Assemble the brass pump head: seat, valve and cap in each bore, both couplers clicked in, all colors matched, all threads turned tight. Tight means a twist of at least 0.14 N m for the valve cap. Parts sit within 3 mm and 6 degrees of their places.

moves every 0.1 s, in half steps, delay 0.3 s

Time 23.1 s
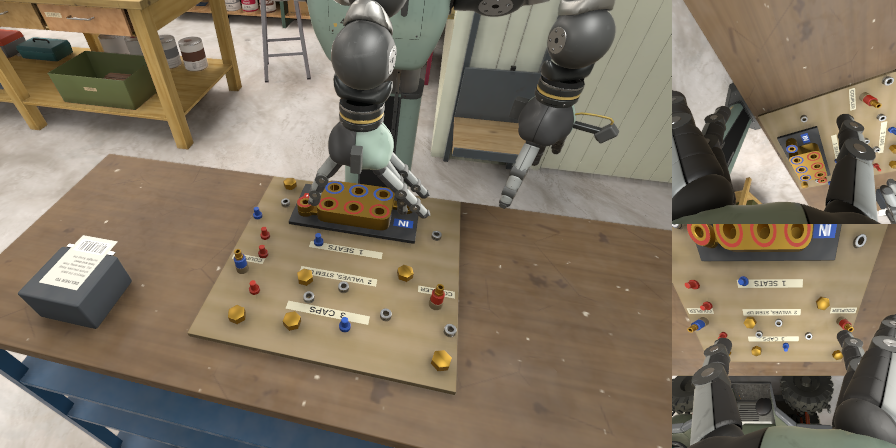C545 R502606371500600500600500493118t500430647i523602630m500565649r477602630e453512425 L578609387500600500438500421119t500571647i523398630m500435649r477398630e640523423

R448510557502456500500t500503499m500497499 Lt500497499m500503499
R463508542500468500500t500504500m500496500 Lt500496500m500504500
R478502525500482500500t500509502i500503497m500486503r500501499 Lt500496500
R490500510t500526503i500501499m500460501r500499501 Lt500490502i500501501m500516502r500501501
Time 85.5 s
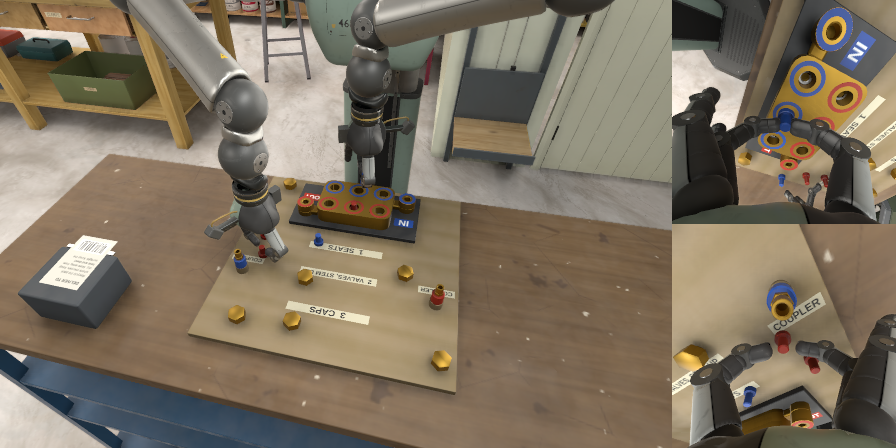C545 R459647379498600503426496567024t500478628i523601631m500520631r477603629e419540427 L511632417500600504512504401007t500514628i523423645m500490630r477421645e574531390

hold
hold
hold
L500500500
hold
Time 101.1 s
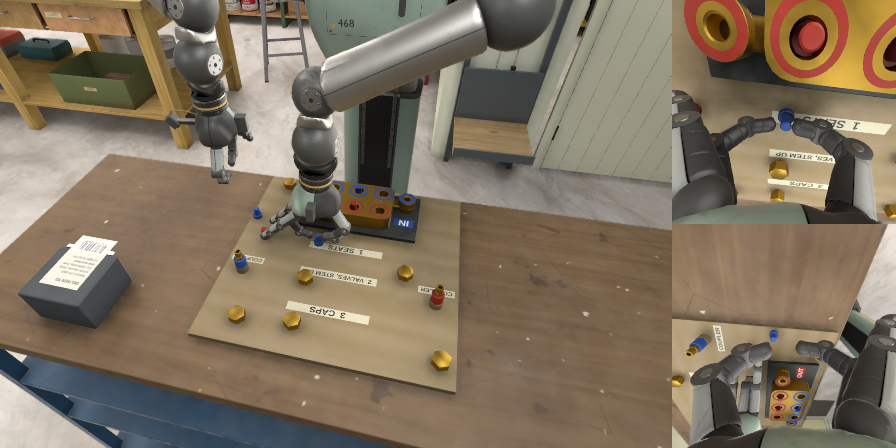C545 R441623412500600504503496600025t500478629i523600631m500520631r477603629e393524457 L486647387497600501598503480015t500517629i523400631m500485630r477397629e555542391

Lt500500499m500501499r500501500
Lt500499498i500499499m500504497r500502502
L502500502t500497497i500503502m500507495r500506505
Lt500496498i500506505r500506505
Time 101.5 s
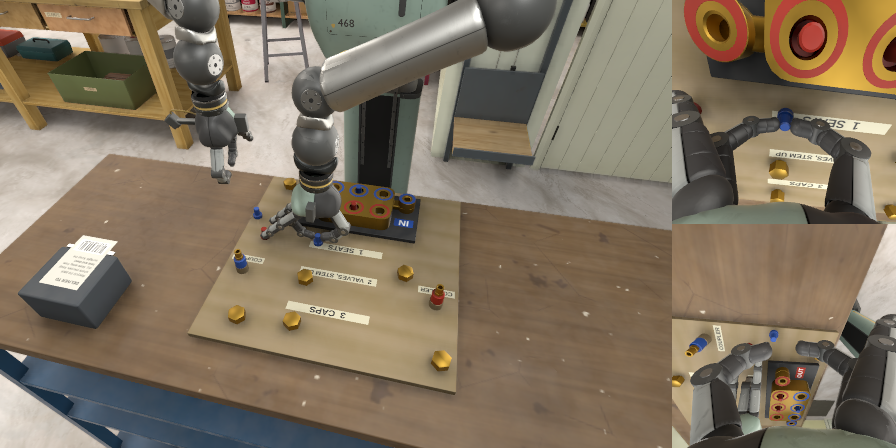C545 R441623412500600504503496600025t500478629i523600631m500520631r477603629e393524457 L486647387497600501598504480009t500515629i523400631m500489631r477397629e555542391

Lt500495498i500507505m500507497r500506505
Li500505504r500506505
Lr500507505
Li500505503m500507497
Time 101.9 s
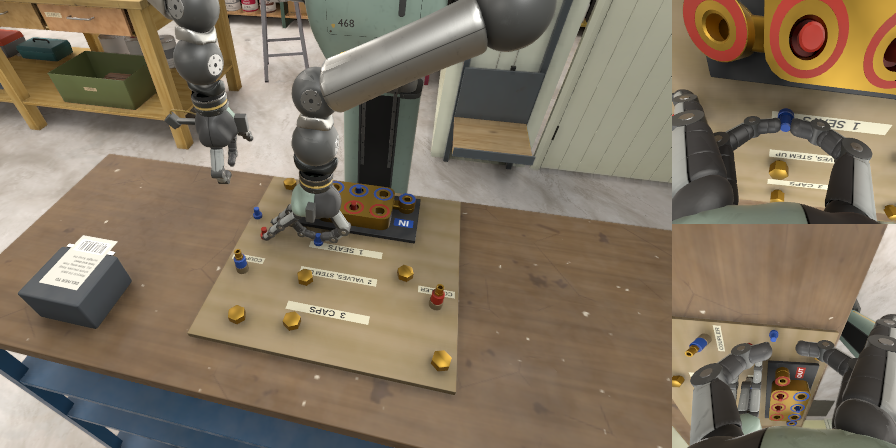C545 R441623412500600504503496600025t500478629i523600631m500520631r477603629e393524457 L486647387497600501598503480008t500515628i523406636m500490629r477403634e555542391

Li500503502r500506504
Lr500506504
Li500503502r500506504
Li500502501r500504502
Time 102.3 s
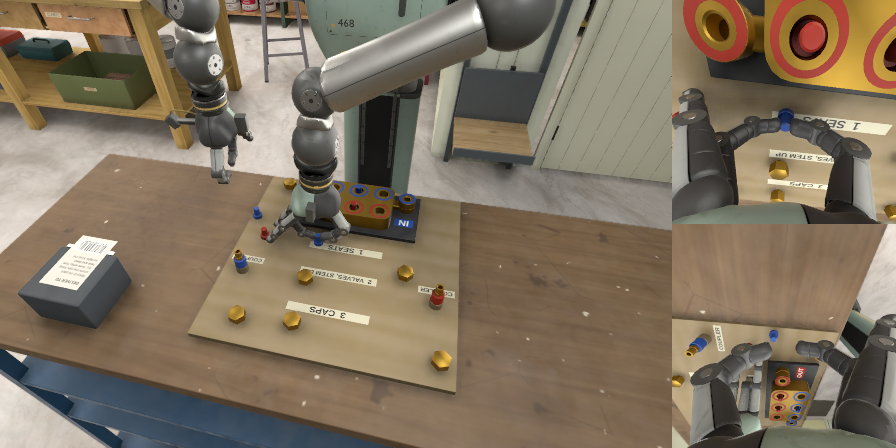C545 R441623412500600504503496600025t500478629i523600631m500520631r477603629e393524457 L486647387497600501598503480007t500515628i523411640m500490630r477410639e555542391

L502494502
L503478504500502500500
L503456507500506500500i500502501r500502501
L511436524500522500500i500503501r500504502
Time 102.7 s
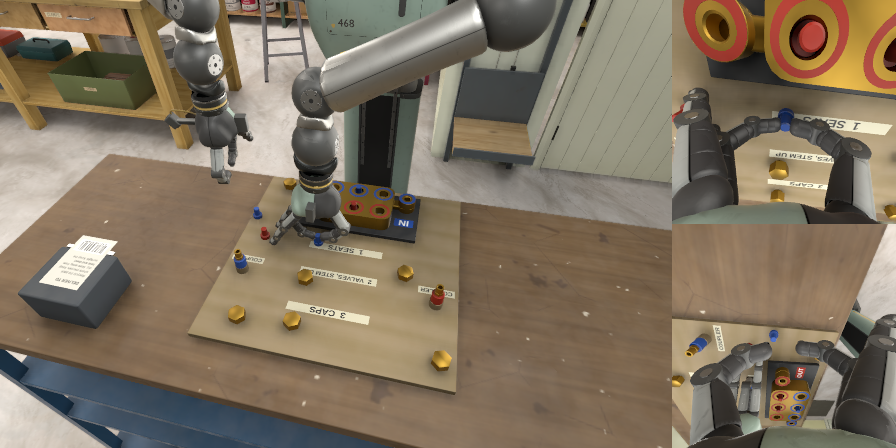C545 R441623412500600504503496600025t500478629i523600631m500520631r477603629e393524457 L486647387497600501598503480007t500515628i523414642m500490630r477416643e555542391

L519428545500540500500
L524436559500554500500i500503501e518442511
L525454566500560500500i500504502r500502501
L525468568500562500500i500505502
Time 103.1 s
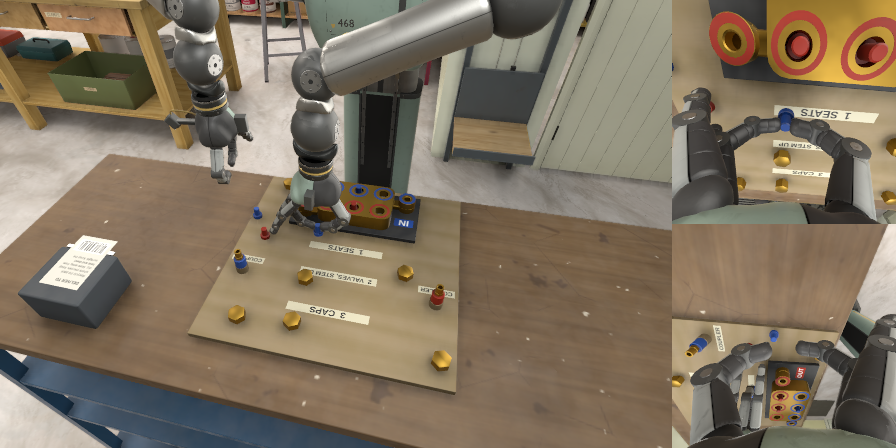C545 R441623412500600504503496600025t500478629i523600631m500520631r477603629e393524457 L487637390497600501595503468007t500515628i523416643m500490630r477418644e559533392

L525478568500564500500
L525488568500564500500
L525496568500562500500e498480509
L524504561500556498500
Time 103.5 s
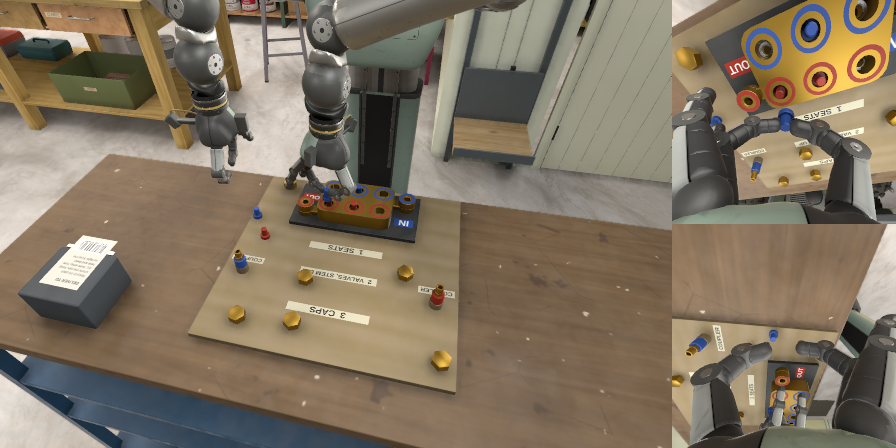C545 R441623412500600504503496600025t500478629i523600631m500520631r477603629e393524457 L493628404497600502571503430007t500515628i523421644m500490630r477420645e562524394

L518512550500548498500
L506524529502528500500
L498528509
L498520498
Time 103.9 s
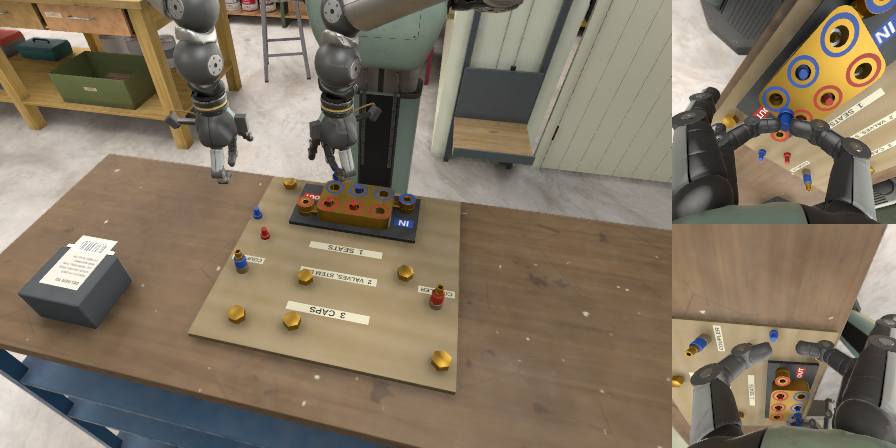C545 R441623412500600504503496600025t500478629i523600631m500520631r477603629e393524457 L498628418499600502534503406007t500515628i523422645m500490630r477420645e561521395

hold
hold
hold
hold
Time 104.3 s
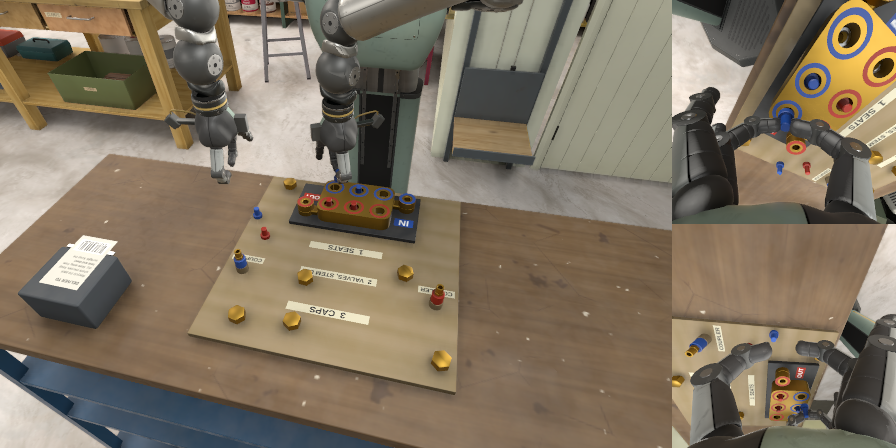C545 R441623411500600504503496600025t500478629i523600631m500520631r477603629e393524457 L497633419499600504526504404007t500515628i523422645m500490630r477421645e559524394

hold
hold
hold
hold
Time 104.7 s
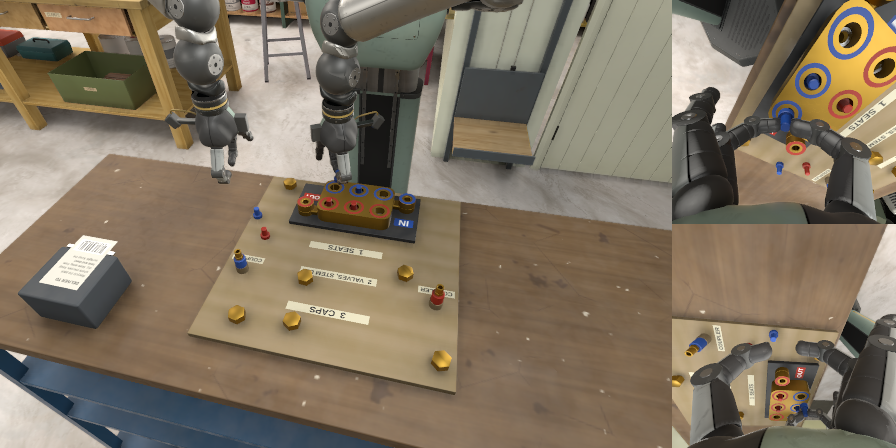C545 R441623412500600504503496600025t500478629i523600631m500520631r477603629e393524457 L497633420499600504527504404007t500515628i523422645m500490630r477421645e559524394

R514510497 L498506500
R525522493 L494514499
R536536487 L493516497
R544546483 L495512497
R546548483498502498500 L496510499
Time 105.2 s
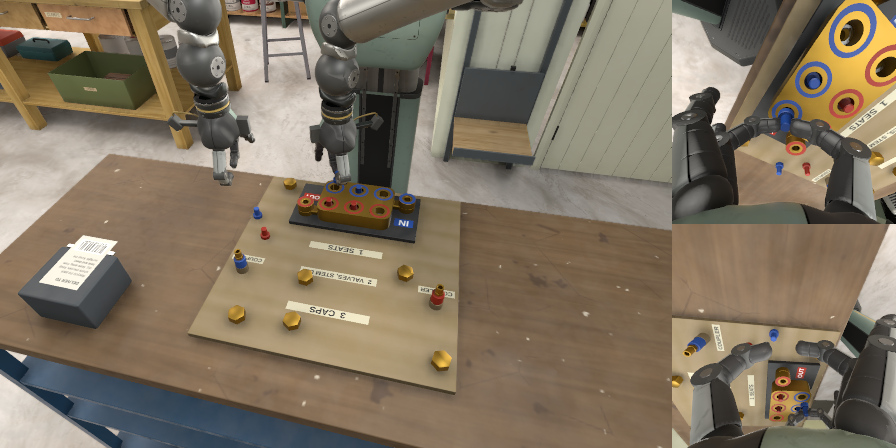C545 R443625411500600504503496600025t500478629i523600631m500520631r477603629e394525454 L496634420500600504527504404007t500515628i523422645m500490630r477421645e558525394

R539542488 L498508500
R524534495 L500510502
R510526500500500500500 L502512502t500496499m500508496
R504514499 L502510502
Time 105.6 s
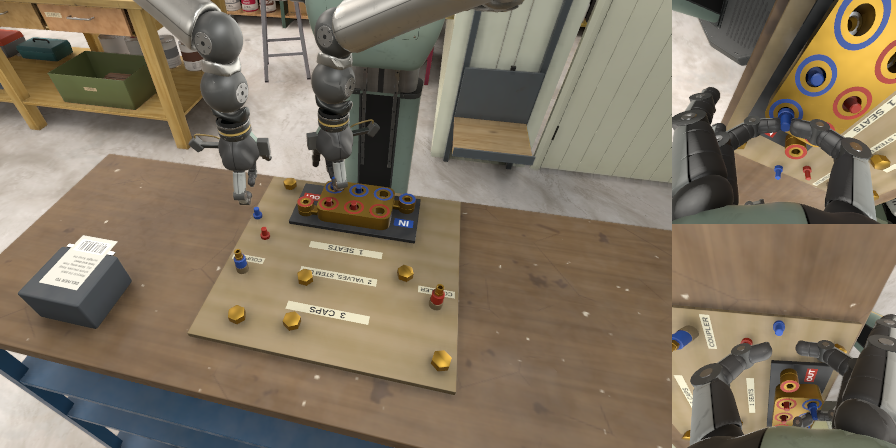C545 R452635407500600503504497600025t500478629i523600631m500520631r477603629e400531445 L495637419499600504527504404007t500515628i523422645m500490630r477421645e556527394

L502508502
L502506502
hold
hold
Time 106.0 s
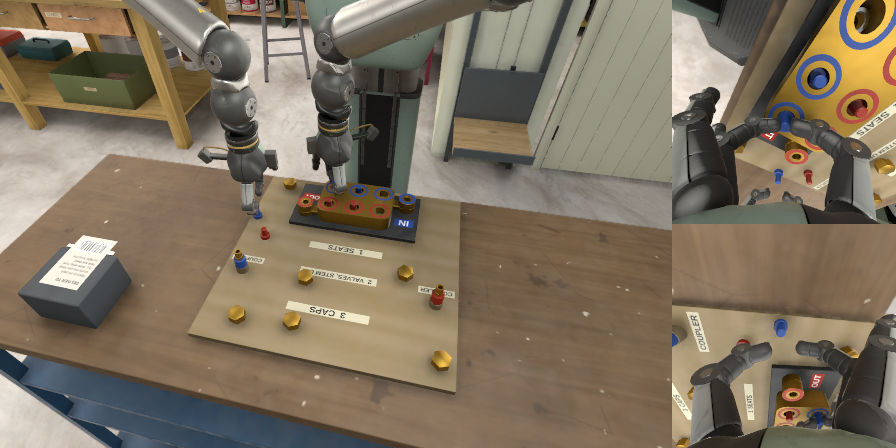C545 R453639406500600504504496600025t500478629i523600631m500520631r477603629e401533443 L495639419499600504527504404007t500515629i523422645m500490630r477421645e555529394

hold
hold
R500512502 Lt500498499m500504498
R498526502 Lt500501500m500501500
R498530502e504512491 Lm500499500
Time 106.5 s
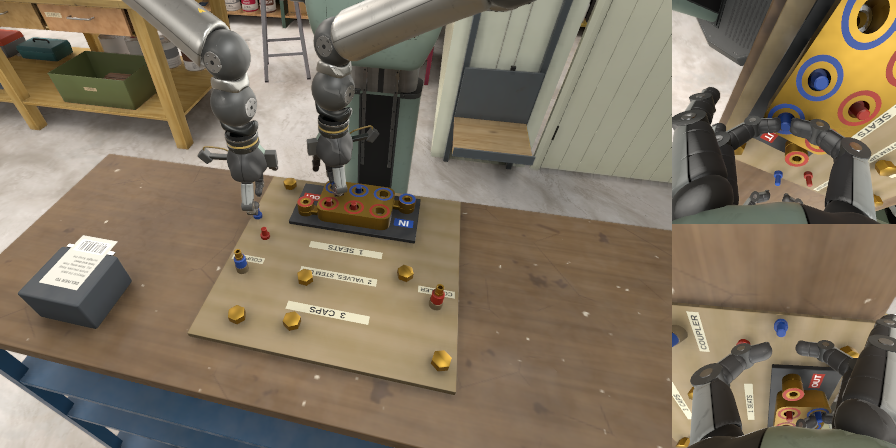C545 R453639406501600504504496600025t500478629i523600631m500520631r477603629e401533443 L495640419499600504527504404007t500515629i523422645m500490630r477421645e555529394

R498524502 Lt500501500
R500516502 Lt500501500m500499500
R502510502 L502498502t500502500
L502492502t500506500i500498499m500495499r500498499
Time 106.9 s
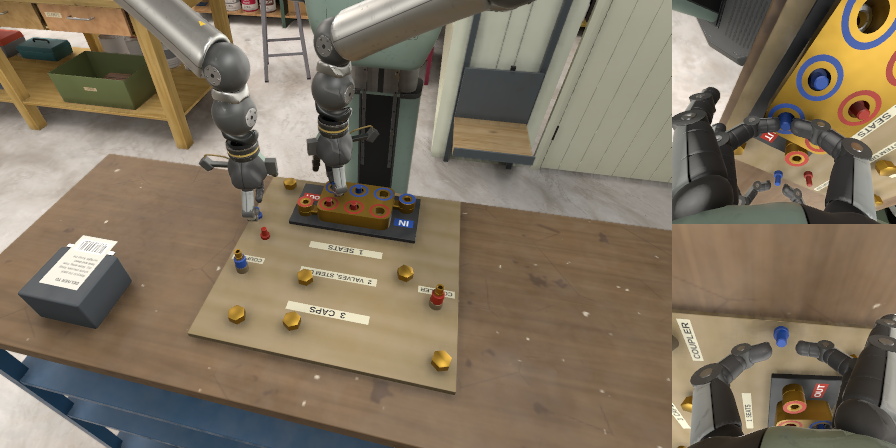C545 R452645406501600504504496600025t500478629i523600631m500520631r477603629e401536441 L495640419499600504527504404010t500516629i523422645m500489631r477421645e555529394

L502484502t500508500i500488494m500491499r500488493
L504472501t500505500i500483491m500492500r500486492
L508458498500502500500t500502500i500486492r500487492e514468508
L521442484500506500500t500499500i500487491r500488491
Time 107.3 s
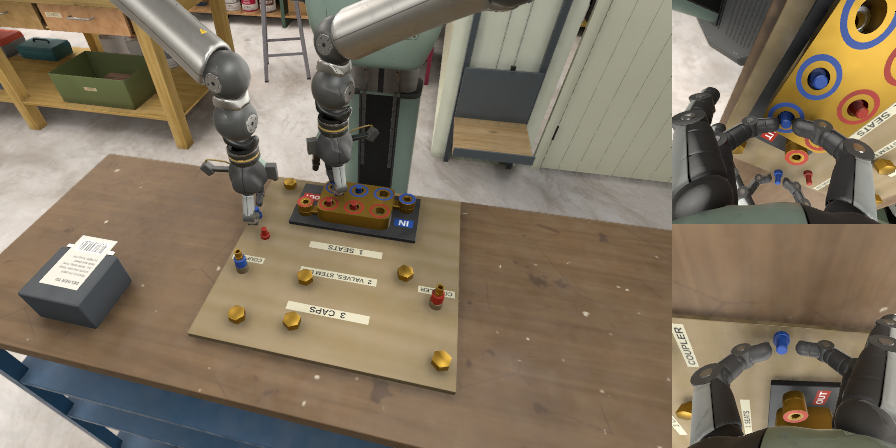C545 R452647406500600504504496600025t500478629i523600631m500520631r477603629e401537441 L495638419499600504527504404018t500520629i523420644m500485630r477418643e556528394

L540434466500510500500t500499500i500490492r500491493
L558440450500514500500r500492494
L566454442500516500500
L571466437500518500500i500498498
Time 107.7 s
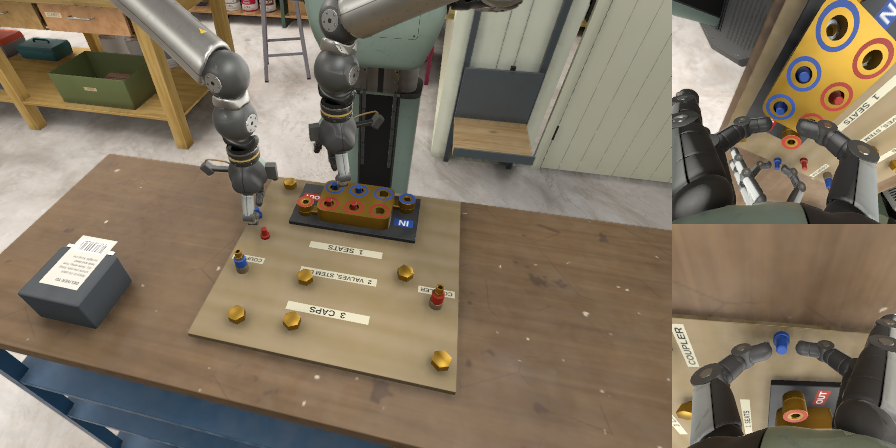C545 R452647407501600503504497600025t500478629i523600631m500520631r477603629e401537441 L499627415500600504523504403025t500522629i523402633m500480630r477402633e564520395

L573474435500518500500r500498498e576480512
L573482435498518500500
L573486435498518498500
L575492435500520498500
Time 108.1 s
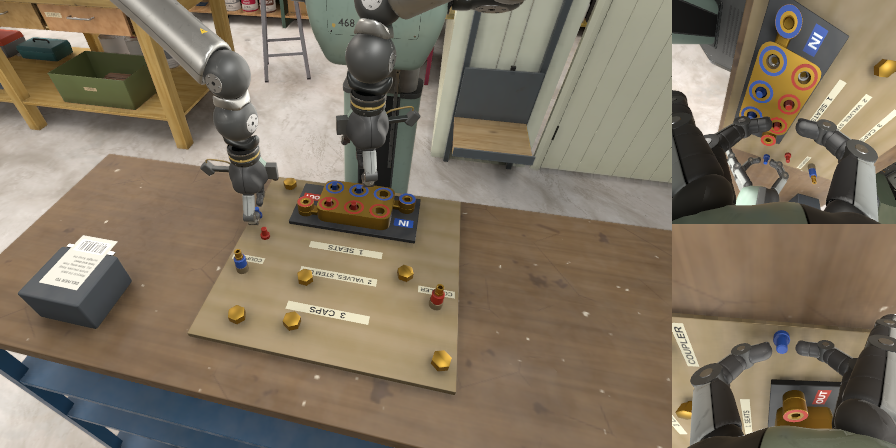C545 R452647406500600504504496600025t500478629i523600631m500520631r477603629e401537441 L514619401500600504510504401024t500522629i523398630m500480631r477399631e582514397

L573496435500520500500
L573502435498518500500e545502512
L571508437498518498500e536504509
L563512445498516498500e535524499
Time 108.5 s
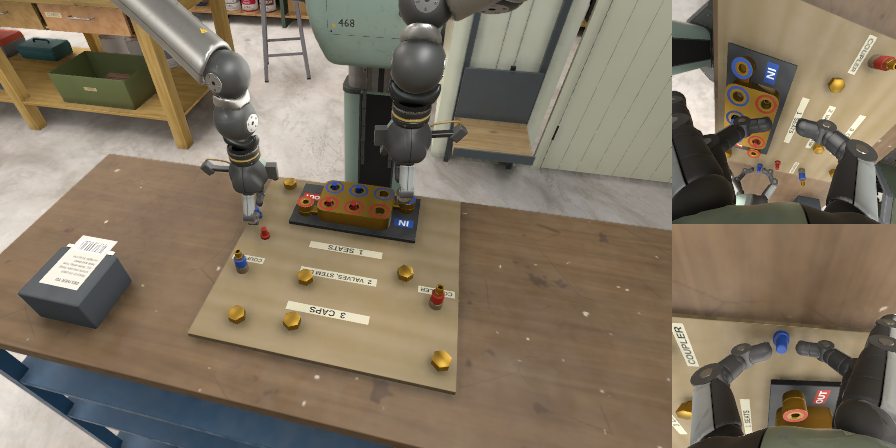C545 R452647406500600504504496600025t500478629i523600631m500520631r477603629e401537441 L530617386500600504495504400024t500522629i523398629m500480631r477399631e597514399

L550518456500512500500e529534492
L531526472500508500500e513528491
L514526489
L504516499
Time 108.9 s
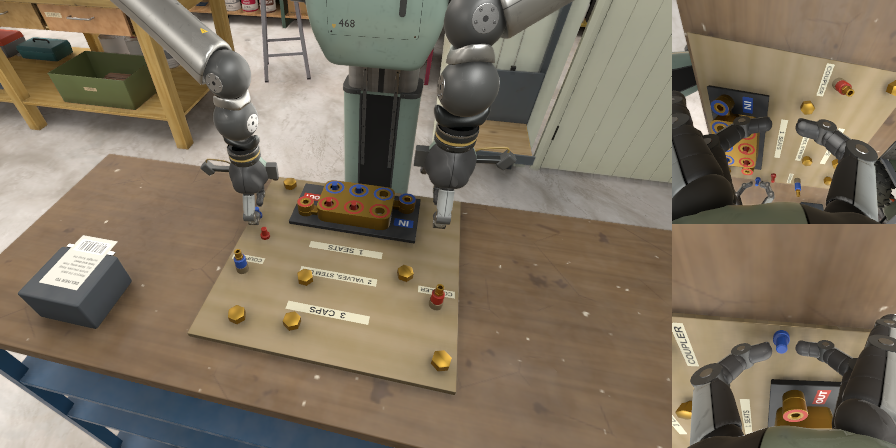C545 R452647406500600503504496600025t500478629i523600631m500520631r477603629e401537441 L543620374500600504484504401024t500522629i523398629m500480631r477399631e605518400

hold
hold
hold
hold
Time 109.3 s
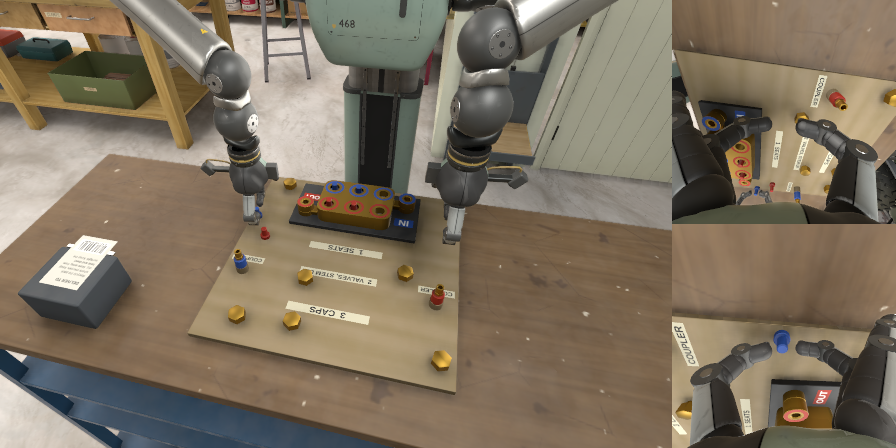C545 R452647406500600504504496600025t500478629i523600631m500520631r477603629e401537441 L545624372501600504482504402024t500522629i523398629m500480631r477399631e606520400

L500498502
hold
R499500504 L498498502
hold
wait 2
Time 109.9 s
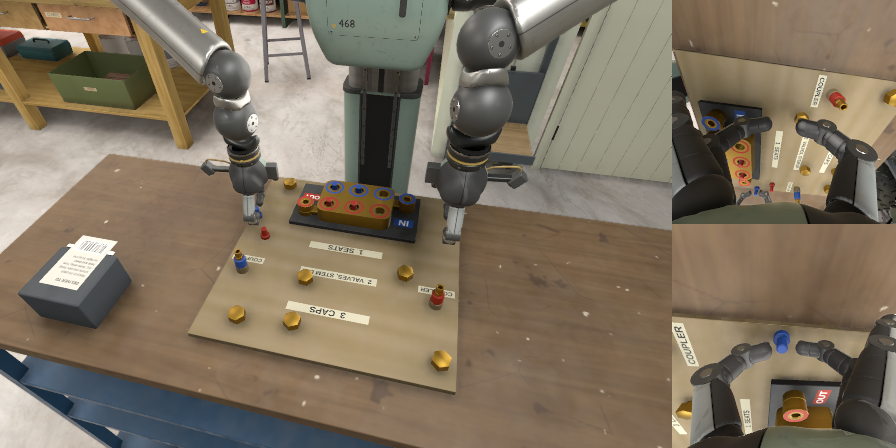C545 R452647406500600504504496600025t500478629i523600631m500520631r477603629e401537441 L545624372501600504482504402024t500522629i523398629m500480631r477399631e606520400

Rt500504500i500502498m500496500
Rt500505500m500495500
Rm500495500
Rt500504500m500495500
Rt500503500m500495500
Rt500503500m500495500
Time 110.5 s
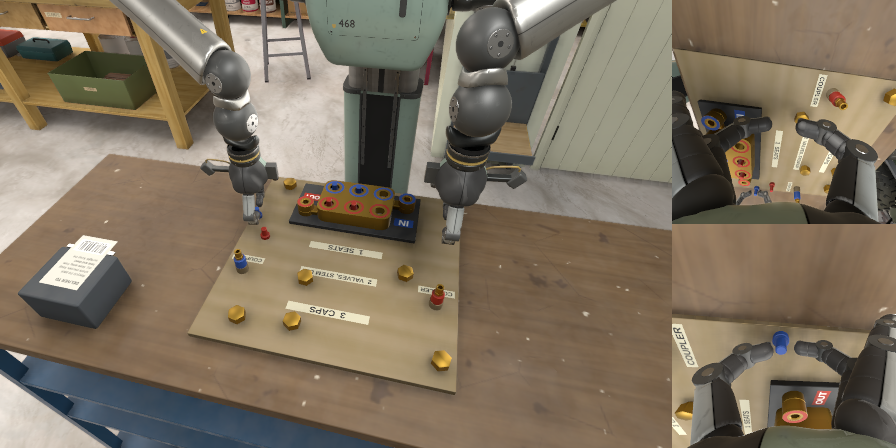C545 R452647407500600504504496600018t500481629i523600632m500517631r477603629e401537441 L545624372501600504482504402024t500522629i523398629m500480631r477399631e606520400

Rt500504500m500495500
Rt500504499m500495500
Rt500501498m500498498r500499501
Rt500502497i500501499m500495496r500496504
